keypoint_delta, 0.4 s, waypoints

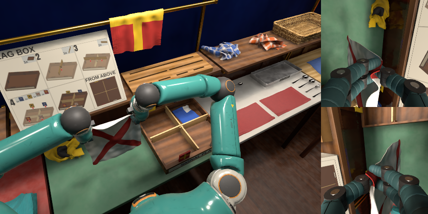R -91 598 541, -26 85 45, 40 52 -75, 0, tips 0 -4 145, 12 0 146, -12 2 146. L -265 596 449, -24 85 47, -40 -53 75, 0, tips 0 6 146, 12 1 145, -12 -1 146. Base. Camera 1795, 1 71 70, 100 -2 0

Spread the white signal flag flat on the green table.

R514519476517521470518515468t500528482i500478487m500479488 L511519475516519474521517464t500472482i500519489m500523486 B500500500
